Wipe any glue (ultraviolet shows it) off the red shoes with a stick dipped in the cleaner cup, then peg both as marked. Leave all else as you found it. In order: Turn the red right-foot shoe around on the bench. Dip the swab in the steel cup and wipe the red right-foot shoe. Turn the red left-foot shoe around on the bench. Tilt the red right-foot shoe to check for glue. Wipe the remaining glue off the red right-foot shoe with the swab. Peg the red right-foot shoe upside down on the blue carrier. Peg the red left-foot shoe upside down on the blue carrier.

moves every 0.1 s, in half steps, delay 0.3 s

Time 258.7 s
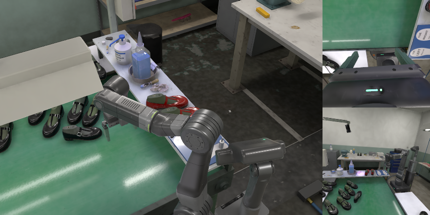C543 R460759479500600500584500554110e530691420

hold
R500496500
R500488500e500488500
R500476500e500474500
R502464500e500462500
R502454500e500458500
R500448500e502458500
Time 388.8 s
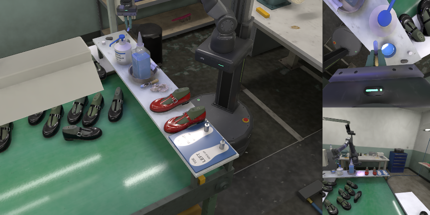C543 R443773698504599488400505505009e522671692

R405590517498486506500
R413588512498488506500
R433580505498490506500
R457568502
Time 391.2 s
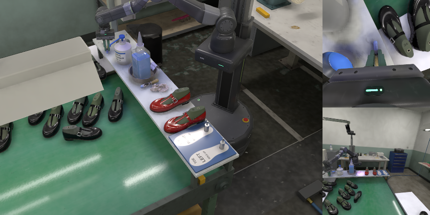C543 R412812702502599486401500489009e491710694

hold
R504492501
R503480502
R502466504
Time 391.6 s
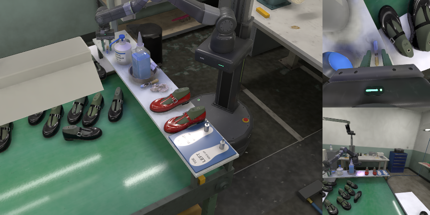C543 R412812702502599486401500489030e491710695

R501450508
R501448508
R503458507
R502474504
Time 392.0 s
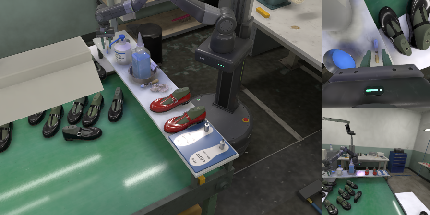C543 R412806703502599486401500489030e493706695

hold
hold
hold
R514488505500502500540
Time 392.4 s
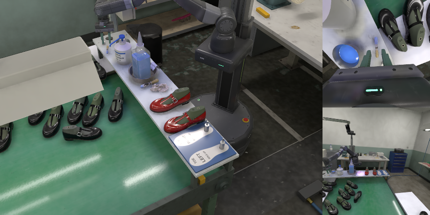C543 R412800704502599486401500489030e494704695

R529476511501502498540
R552458517501502496540
R572448519503504492540
R595440518507504490540
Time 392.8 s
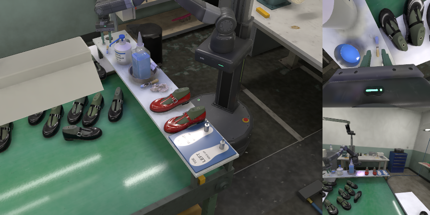C543 R414798705502599486401501490030e496700696

R611438509511502488524
R620442496516500484500
R624450484519498484500
R624458472521494483500
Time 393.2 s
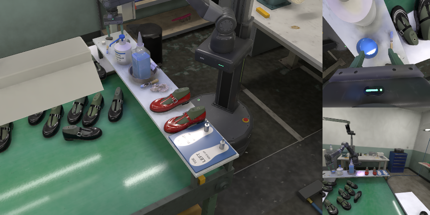C543 R433786708508599491401507492074e509684696

R625464465526488484500
R620470457529484483500
R616476450532480486500
R612482442532474489500
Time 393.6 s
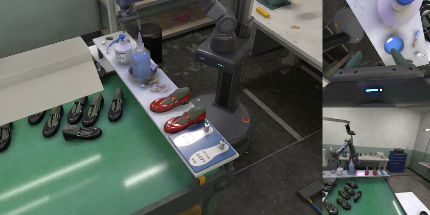C543 R459777704519598507402520490088e525669689

R610486438536466491500
R602488435536460494500
R595492430537456496500
R590496424537448499500
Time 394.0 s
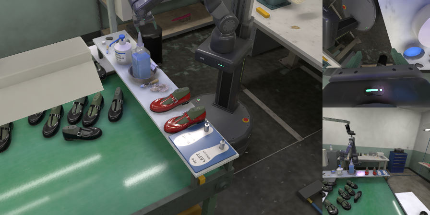C543 R483773692523591535408531478088e541661678

R585498420537442504500
R577502418536440508500
R571504416532438510500
R564506413528436512500
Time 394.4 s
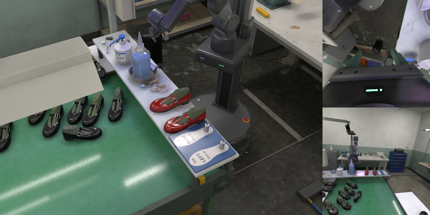C543 R502771675503577564421541455088e555658665

R558508411526436516500
R553512407522436518500
R552514402518438520500
R554516396512438521500
